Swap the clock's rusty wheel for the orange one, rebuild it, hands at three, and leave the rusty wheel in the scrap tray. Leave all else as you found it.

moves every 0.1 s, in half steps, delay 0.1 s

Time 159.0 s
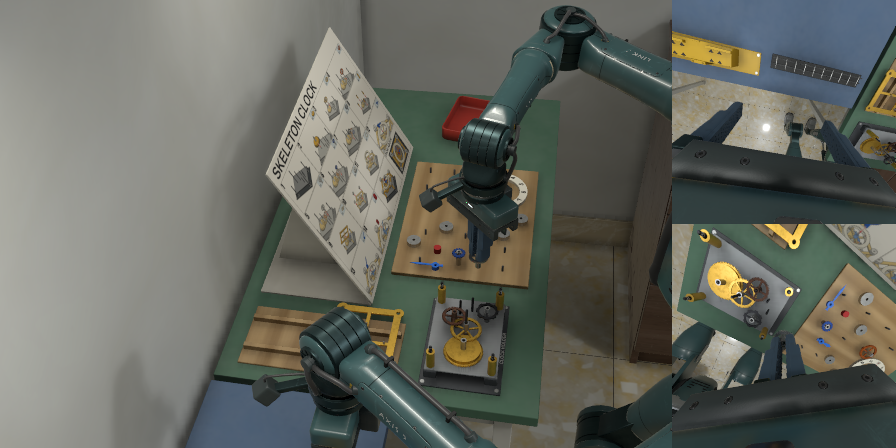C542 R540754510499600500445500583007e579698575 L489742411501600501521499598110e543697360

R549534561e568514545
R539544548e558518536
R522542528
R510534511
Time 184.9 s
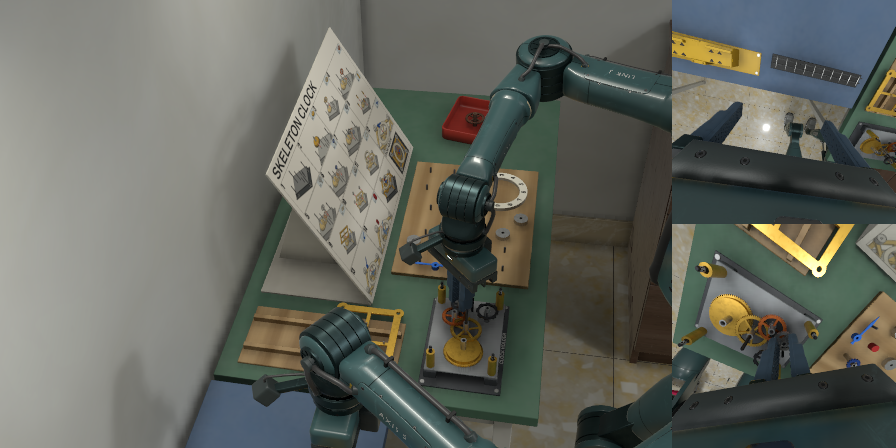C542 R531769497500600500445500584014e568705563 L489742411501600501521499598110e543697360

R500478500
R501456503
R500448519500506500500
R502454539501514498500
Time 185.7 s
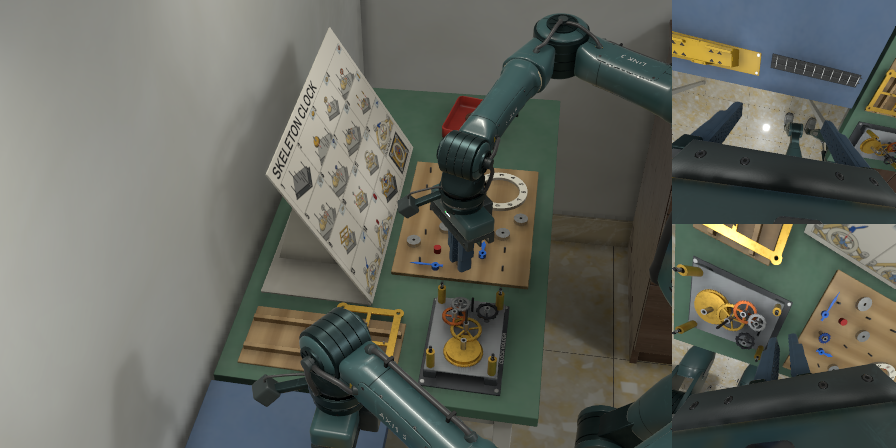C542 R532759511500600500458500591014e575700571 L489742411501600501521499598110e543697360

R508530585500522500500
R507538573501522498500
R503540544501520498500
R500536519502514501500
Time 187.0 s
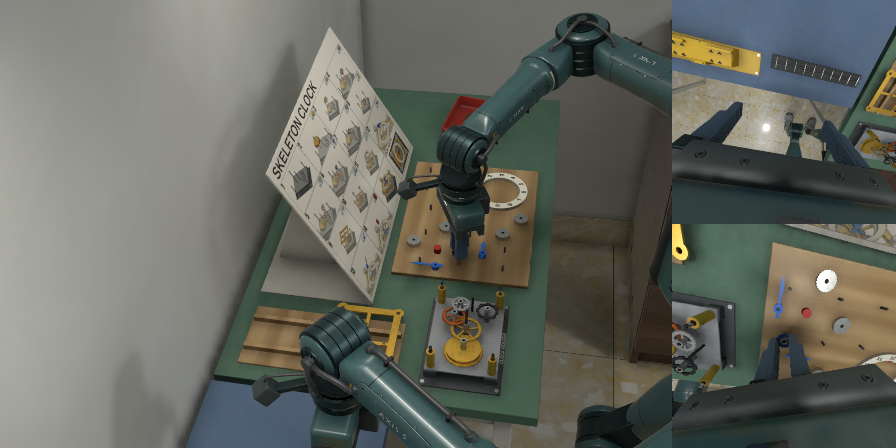C542 R533772529500600500478500597014e587706581 L489742411501600501521499598110e543697360

hold
hold
R500500500500500500485
hold
hold
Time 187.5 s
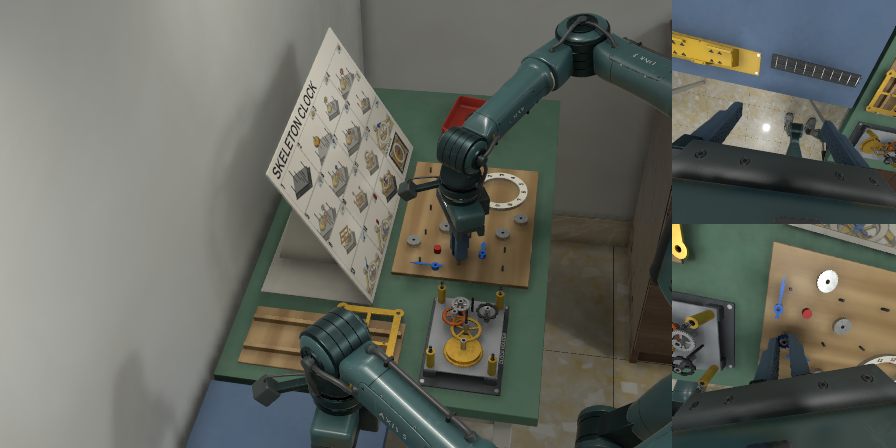C542 R533772529500600500477500597011e587706581 L489742411501600501521499598110e543697360

R500502500
hold
hold
R500480500e502484501 Le499500502
R500456496
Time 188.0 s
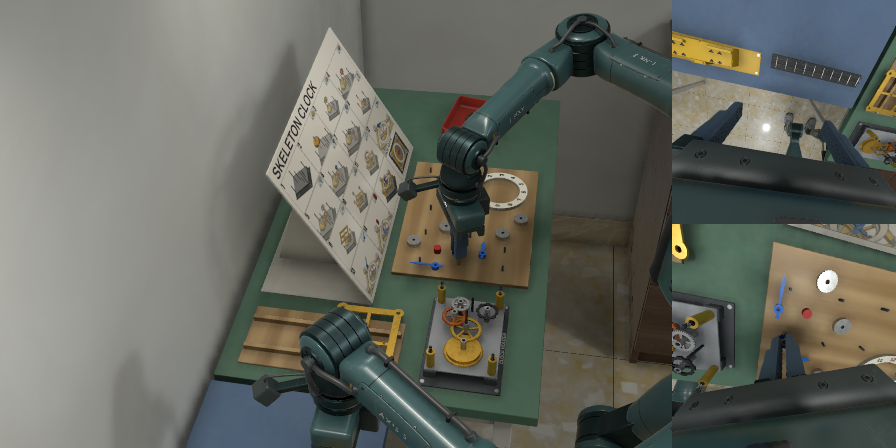C542 R533772529500600500477500597007e587706581 L489742411501600501521499598110e543697360

R501438475
R502434452
R504442429
R507454413
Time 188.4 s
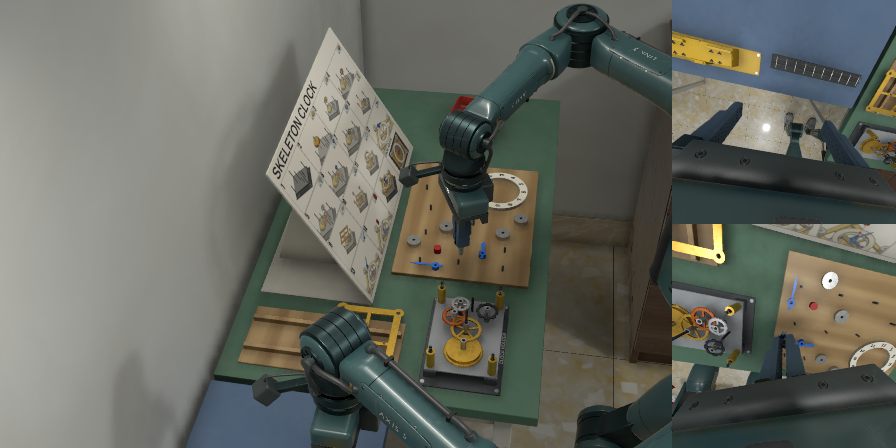C542 R533759522500600500477500597007e585701579 L489742411501600501521499598110e543697360

R508462411
R507472417
R505500432
R504526448e471508470
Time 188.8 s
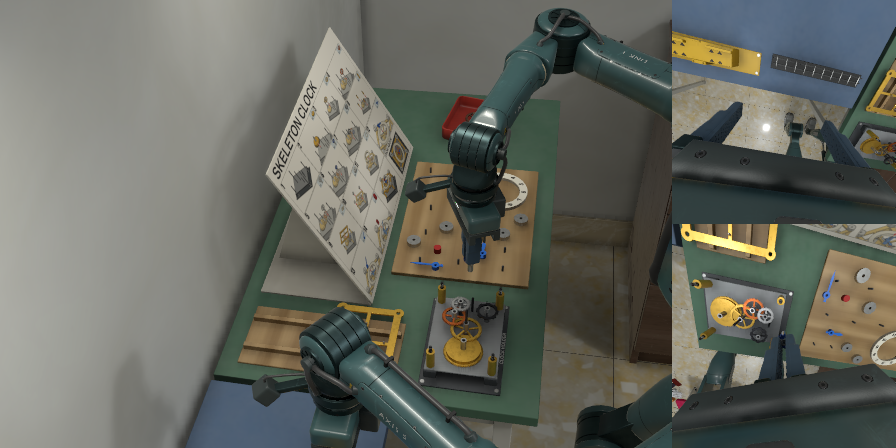C542 R535753502500600501477499597007e573697568 L489742411501600501521499598110e543697360

R503538473e485508483
R501534491e494512494
R500522500
R500508500
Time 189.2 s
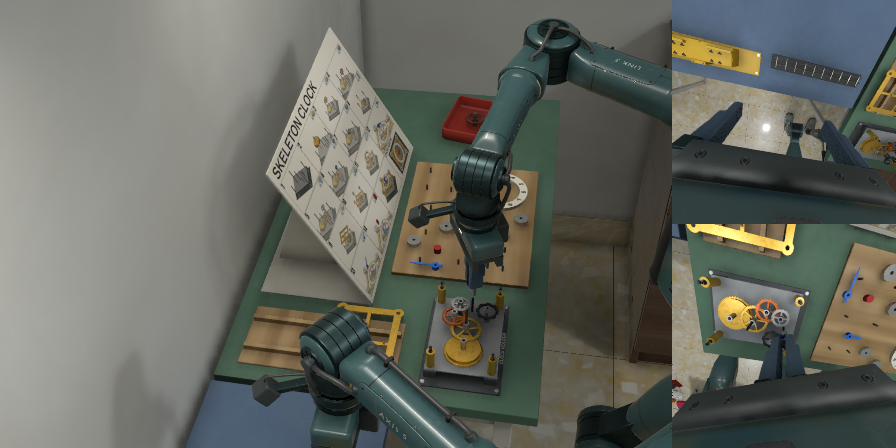C542 R536760499500600500477500597007e570700566 L489742411501600501521499598110e543697360

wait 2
R500500500
hold
R498504499
R498508499
R500512500
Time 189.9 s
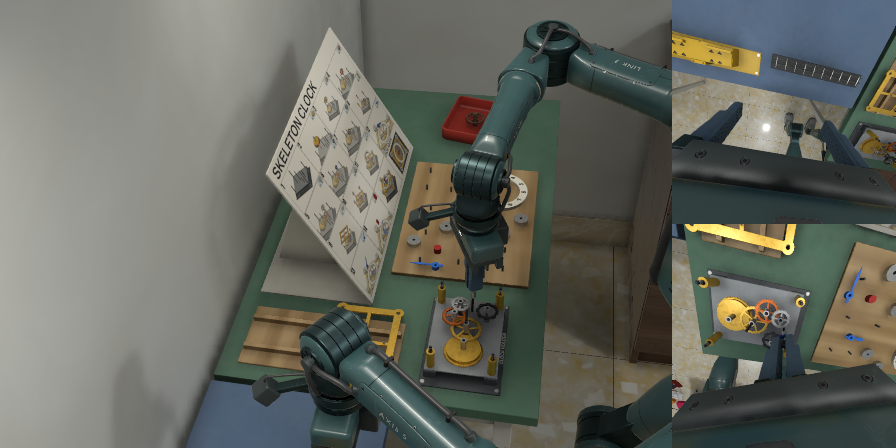C542 R536760499500600500477500597007e570700565 L489742411501600501521499598110e543697360

R500512500
R500512500
R500510500
R500510500
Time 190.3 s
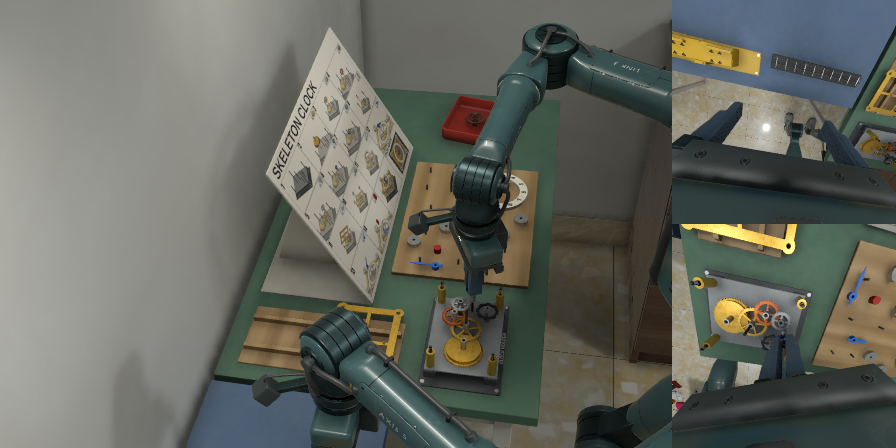C542 R536763499500600500477500597007e570701565 L489742411501600501521499598110e543697360

R500512500
R500512500
R500510500
R500510500
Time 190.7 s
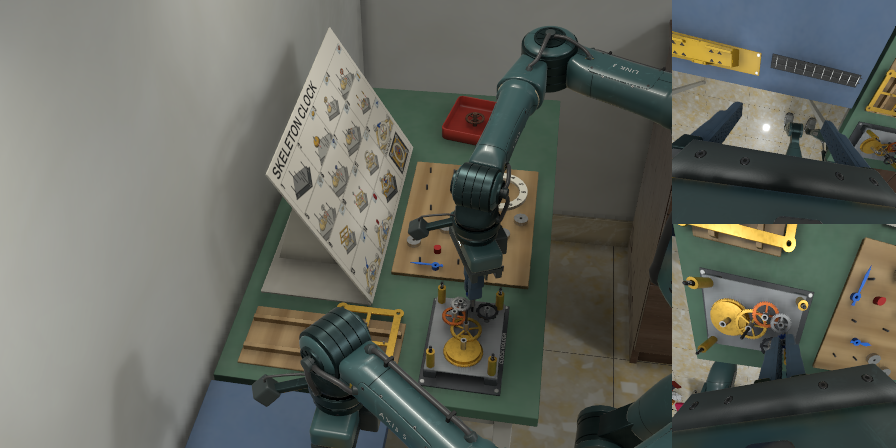C542 R536765499500600500477500597007e570702565 L489742411501600501521499598110e543697360

R500510500
R502510501
R502512501
R500510500
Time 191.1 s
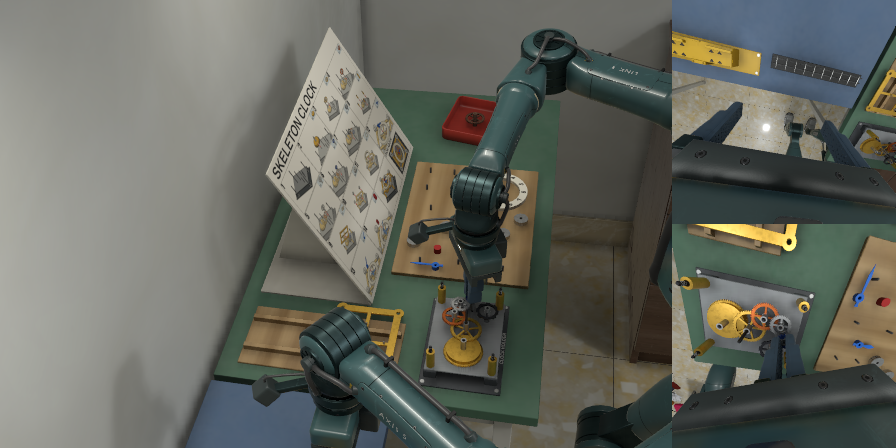C542 R536767499500600500477500597007e570704565 L489742411501600501521499598110e543697360

hold
hold
R500500500500500500510
R500500500500500500508
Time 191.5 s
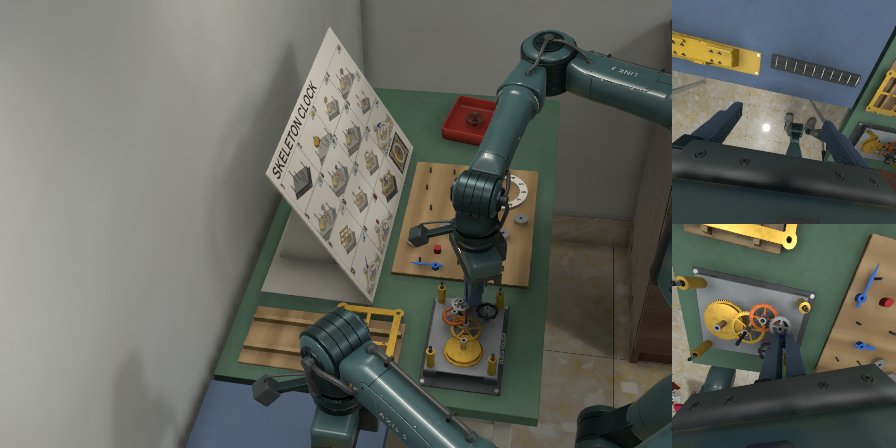C542 R536768499500600500477500597007e570704565 L489742411501600501521499598110e543697360

hold
hold
R500496500
R500478500
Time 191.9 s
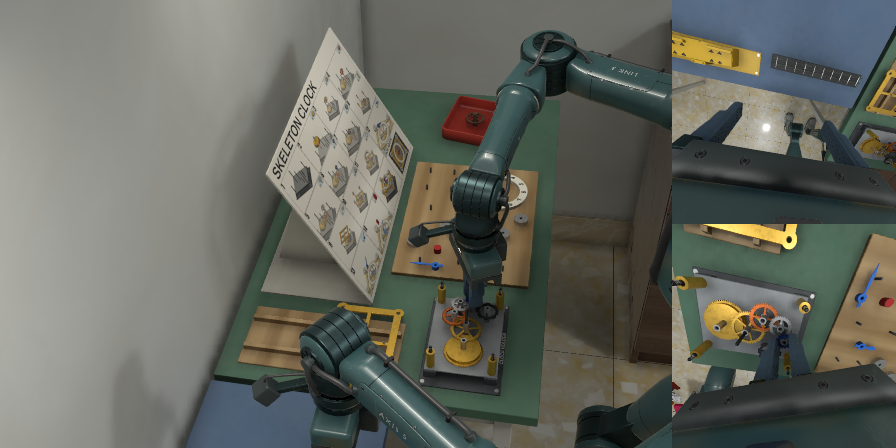C542 R536768499500600500477500597015e570704565 L489742411501600501521499598110e543697360

R498460499
R483452494500506500503
R462454488500512500500
R445476482500518500500
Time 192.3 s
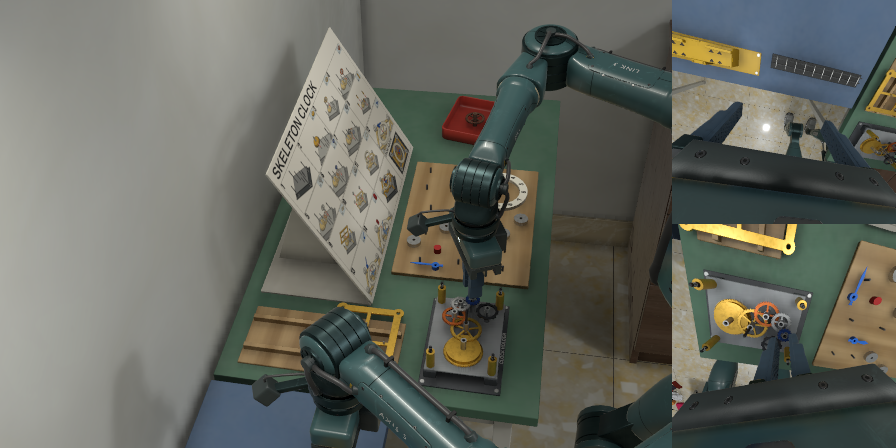C542 R534761498500600500479500598016e570701565 L489742411501600501521499598110e543697360

R432498476500520500500
R420512474500522500500
R412518471500522500500
R409524469499522502500
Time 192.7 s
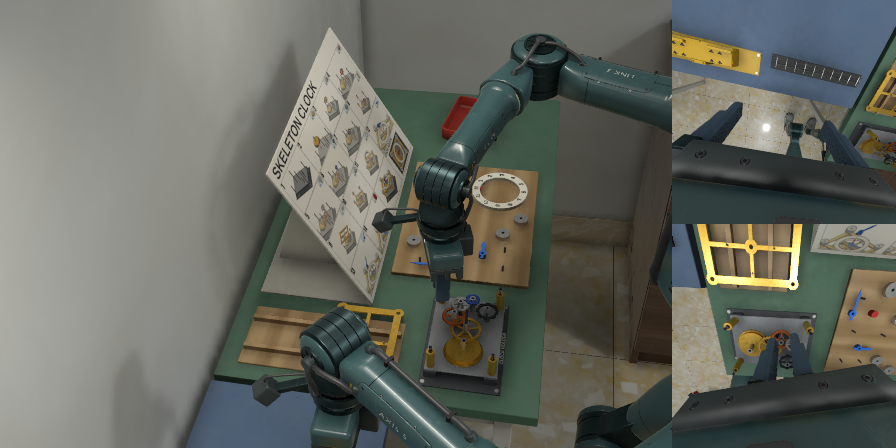C542 R518760493501600500495500600018e561701551 L489742411501600500521499598110e543697360

R410528470501522503500
R422540475501522503500
R439552481500520500500
R464550489500516500500
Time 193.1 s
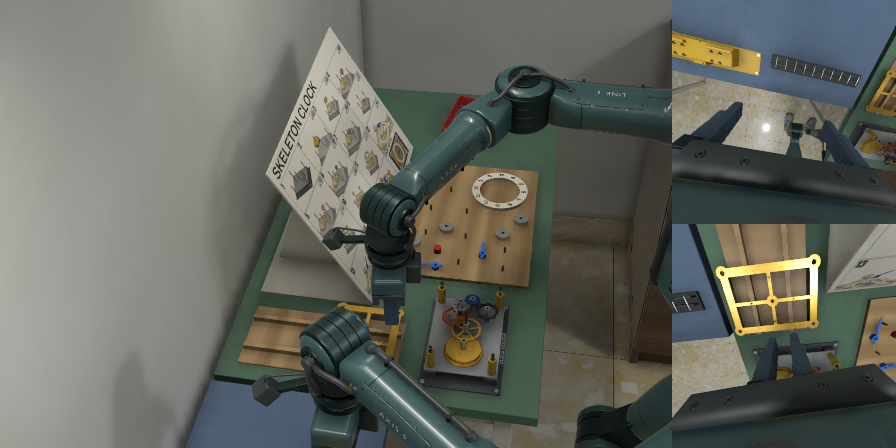C542 R502765487500600500510500600018e556705539 L489742411501600501521499598110e543697360

R484540495501514503500
R496522500
hold
hold
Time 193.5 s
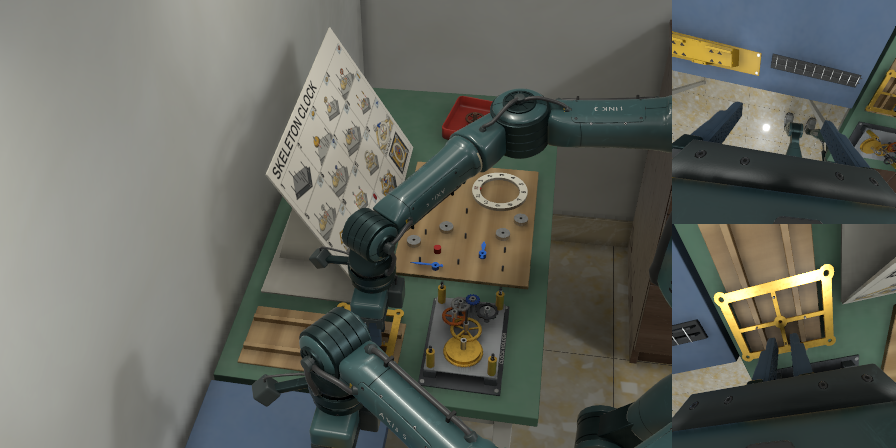C542 R497773485500600500519500598018e555709533 L489742411501600501521499598110e543697360

R502512501
R502524501
R502526501
R500516500
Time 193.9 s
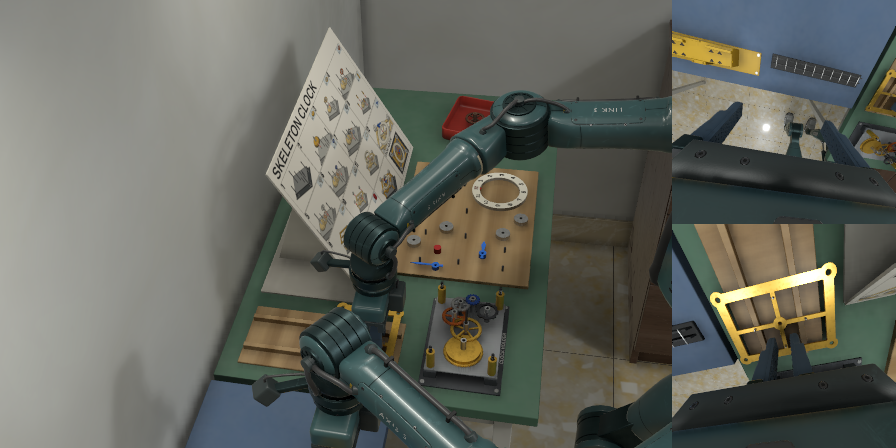C542 R498777485500600500519500598018e555711533 L489742411501600501521499598110e543697360

R498508499
hold
R500500500
hold
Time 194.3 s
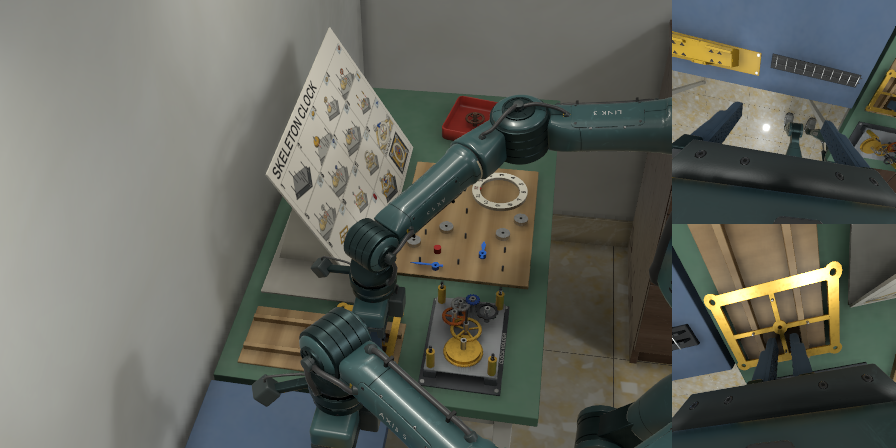C542 R498778485500600500519500598018e555712533 L489742411501600501521499598110e543697360

R500500500500500500482
hold
R500500500
hold
hold
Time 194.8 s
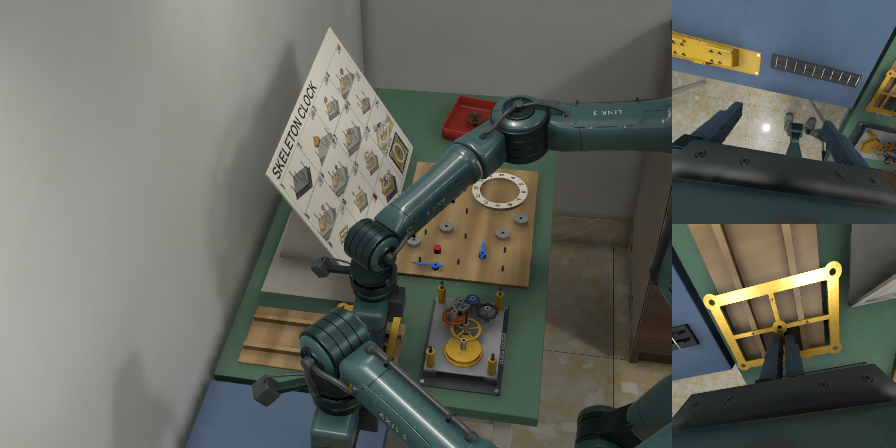C542 R498778485500600500519500598005e555712533 L489742411501600501521499598110e543697360

hold
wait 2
R500476500
R500450500
R500420500
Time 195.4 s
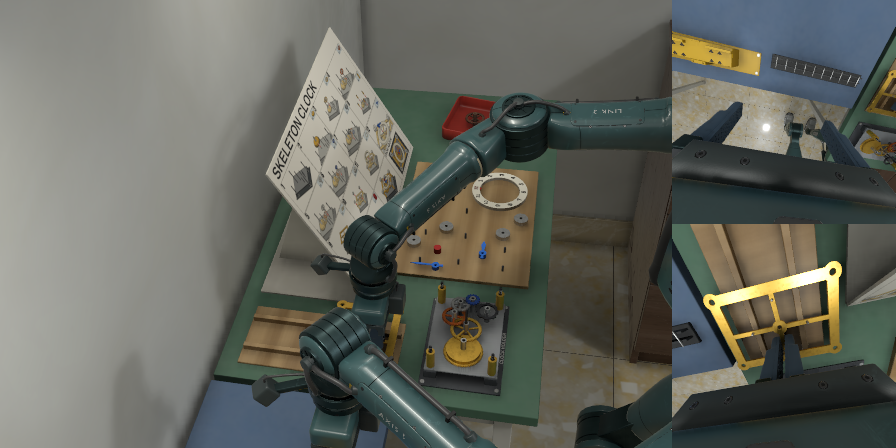C542 R498775485500600500519500598005e555711533 L489742411501600501521499598110e543697360

R507406500
R533418500
R565442498
R591466498e523470561
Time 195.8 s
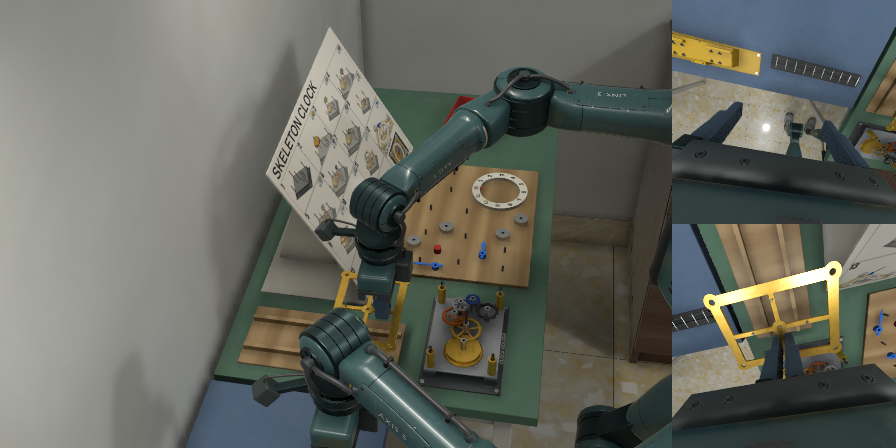C542 R502758485500600500519500598005e556702537 L489742411501600501521499598110e543697360

R603480498
R605488497
R605492497
R595502498
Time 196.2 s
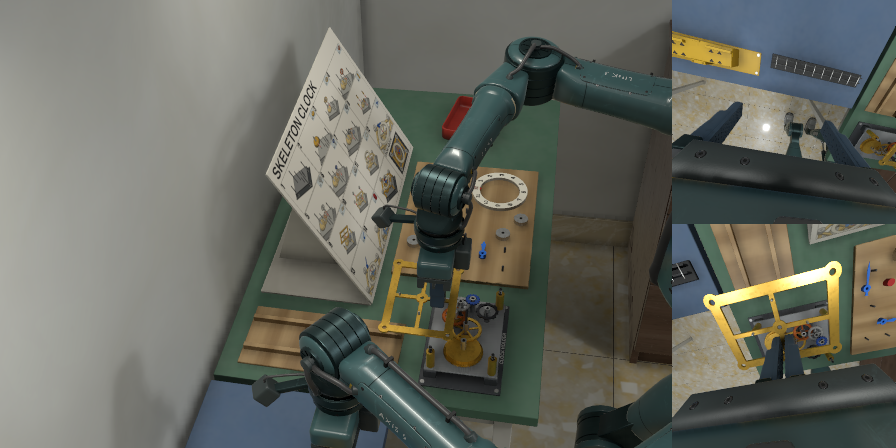C542 R524754485499600500519500598005e561697550 L489742411501600501521499598110e543697360

R582516497
R550528498
R520534498
R503524499
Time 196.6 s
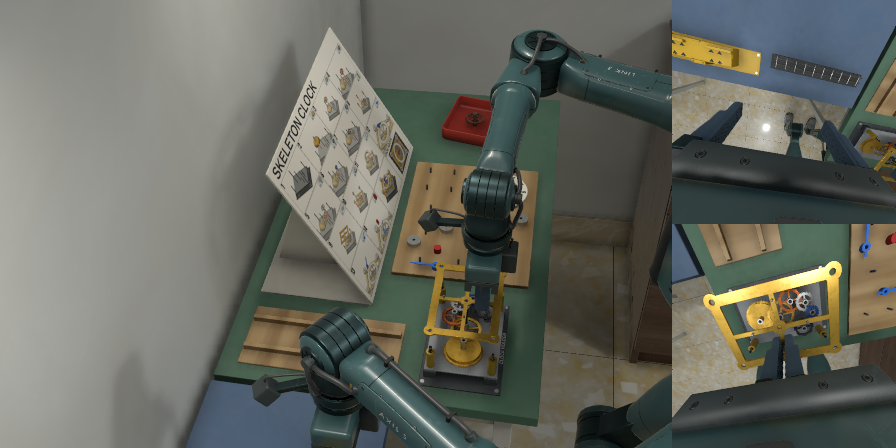C542 R538759485500600500519500598005e564699556 L489742411501600501521499598110e543697360

R501508498
hold
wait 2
R500500500
R500502500
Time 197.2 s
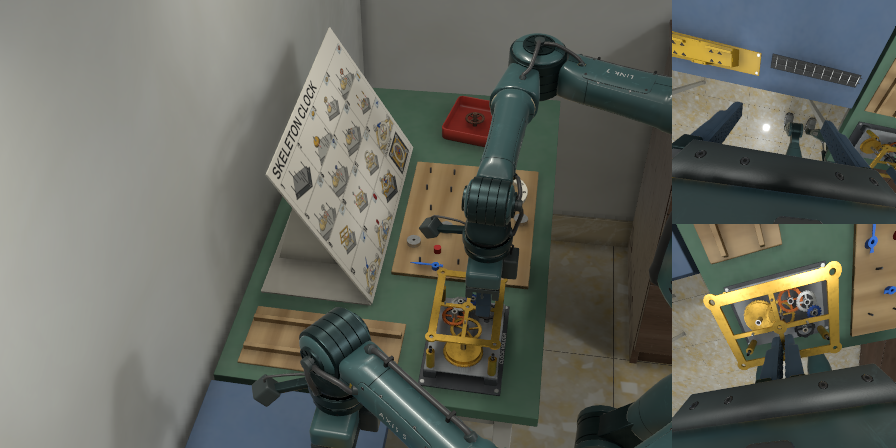C542 R538760485500600500519500598005e564700556 L489742411501600501521499598110e543697360

R500506500
R500508500
R500510500
R500510500
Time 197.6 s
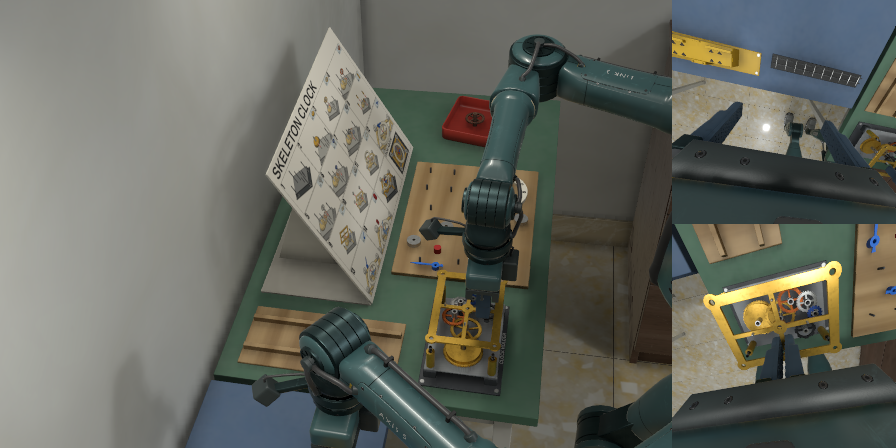C542 R538761485500600500519500598005e564700556 L489742411501600501521499598110e543697360

R500510500
R500510500
R500510500
R500510500
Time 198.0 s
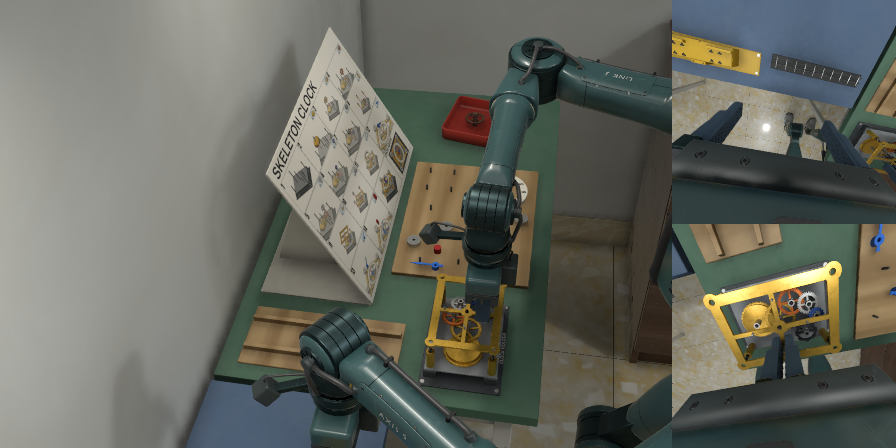C542 R538763485500600500519500598005e564702556 L489742411501600501521499598110e543697360

R500508500
R500508500
R500510500
R500510500
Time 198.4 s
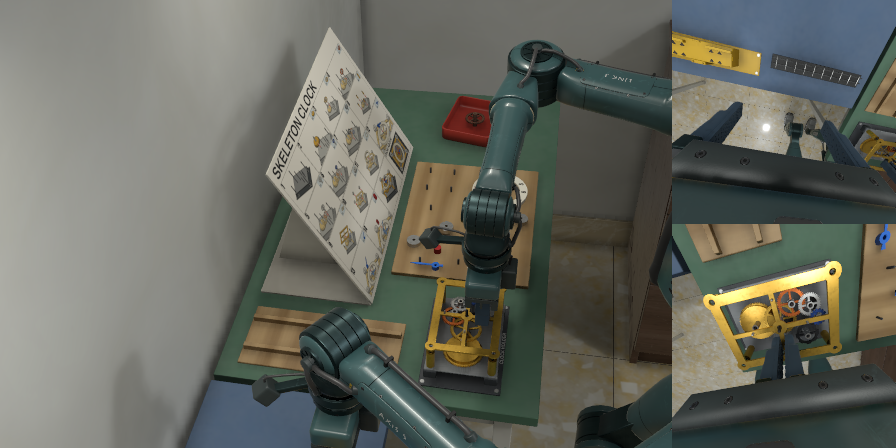C542 R538765485500600500519500598005e563702556 L489742411501600501521499598110e543697360

R500510500
R500508500
hold
hold
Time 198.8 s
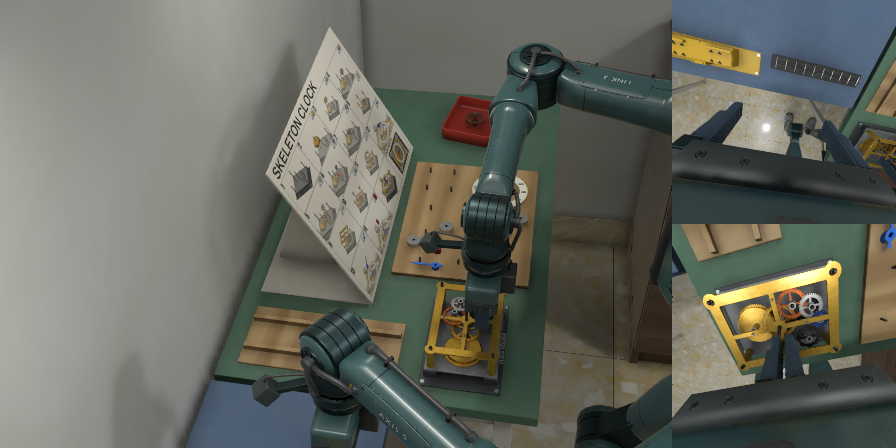C542 R538768485500600500519500598005e563704556 L489742411501600501521499598110e543697360

R500500500
hold
R500500500500500500512
hold
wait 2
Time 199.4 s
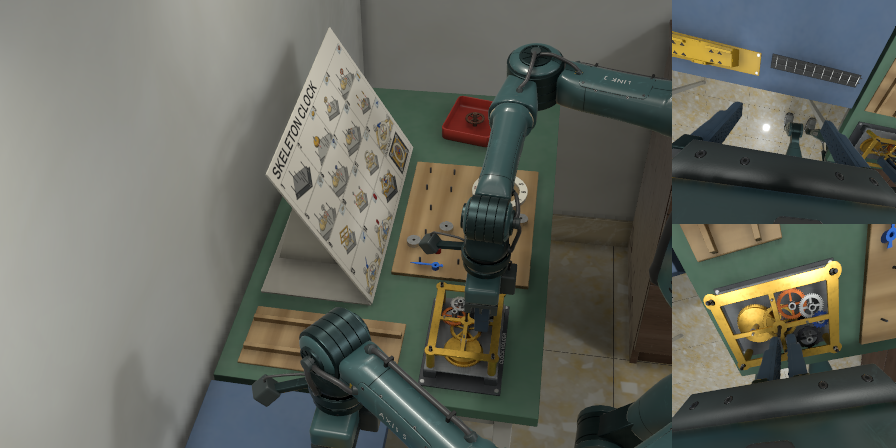C542 R538768485500600500519500598015e563704555 L489742411501600501521499598110e543697360

R500496500
R500478500
R501456503
R504442512
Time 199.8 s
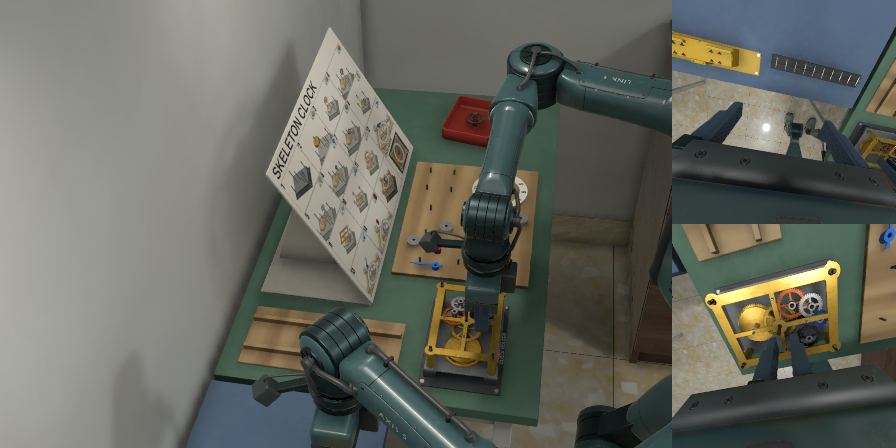C542 R538765485500600500519500598017e564701556 L489742411501600501521499598110e543697360

R507440526500500500513
R514464546
R518494566500498500500
R522514582
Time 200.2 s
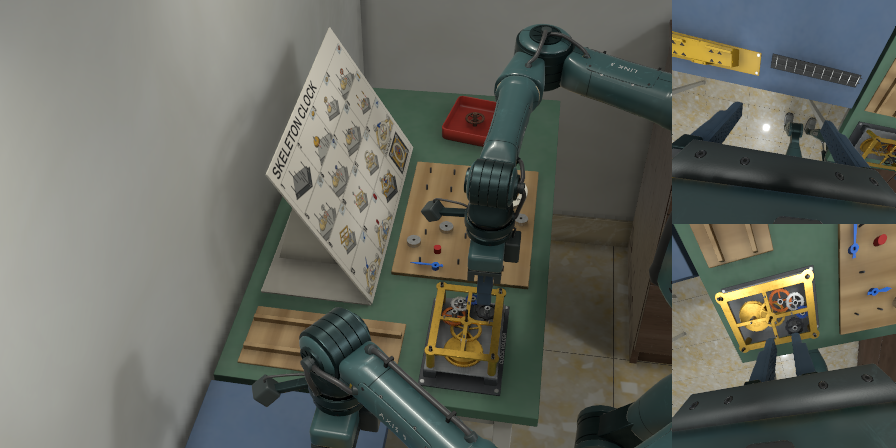C542 R540755492500600500519500598030e569698564 L489742411501600501521499598110e543697360

R525522591e565504569
R526524594
R526522594500498500500
R527524597
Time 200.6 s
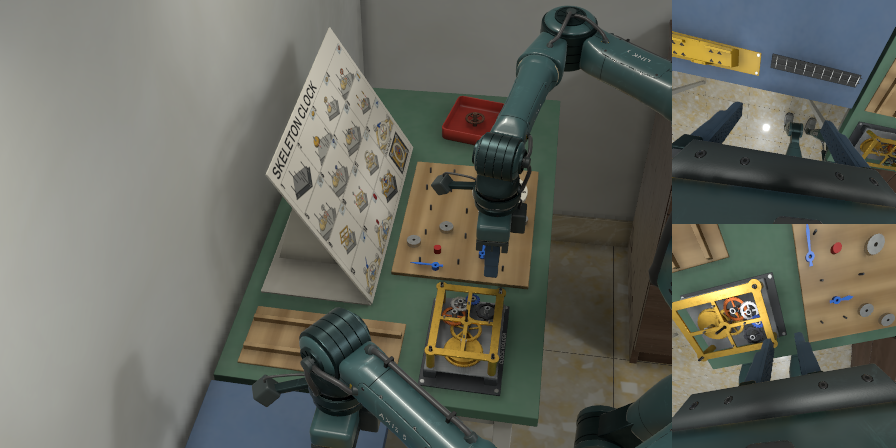C542 R545759512499600500518500598030e585700579 L489742411501600501521499598110e543697360

R527526597
R528524595501498498500
R525524591
R523532580
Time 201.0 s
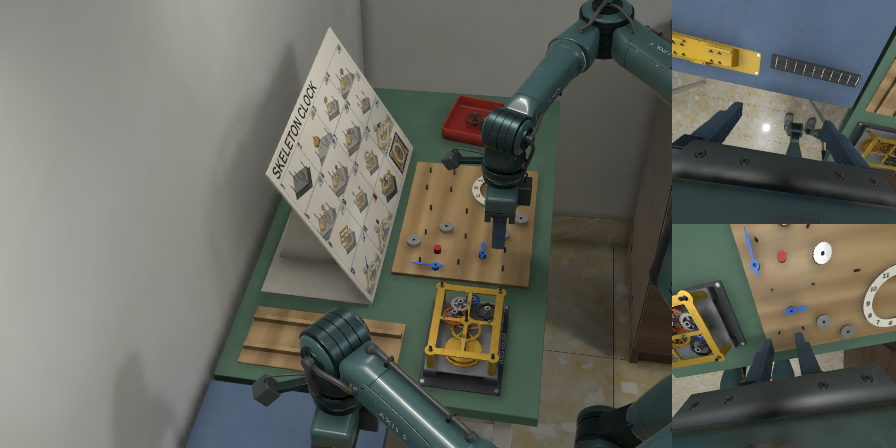C542 R549764530500600500517500599030e599702587 L489742411501600501521499598110e543697360

R520542567500498500500
R511542540e532508508
R504534517e508500503
R500520504e498502499
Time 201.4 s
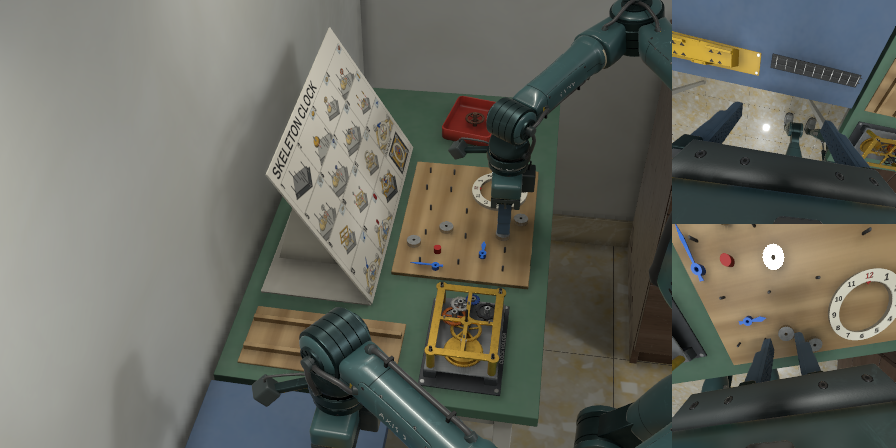C542 R553773544500600499516501599030e611705592 L489742411501600501521499598110e543696360

hold
R500500500
hold
R501502498
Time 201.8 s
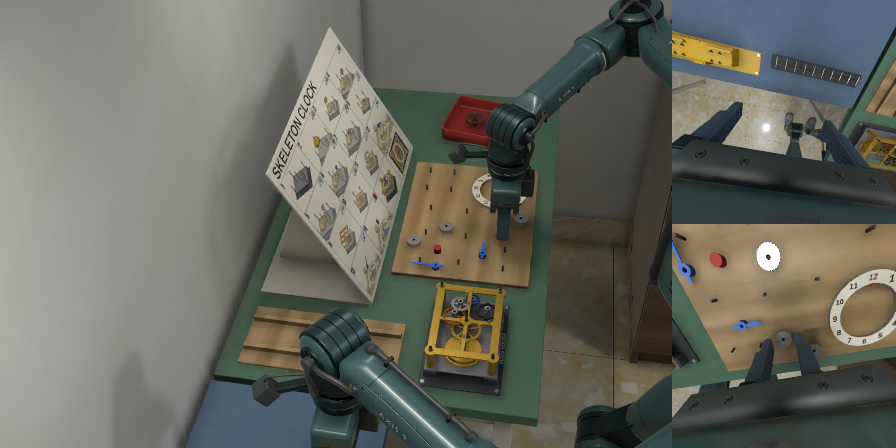C542 R553775545500600500516500599030e611705592 L489742411501600501521499598110e543697360

R501510498
R501520498
R500520500
R500514500
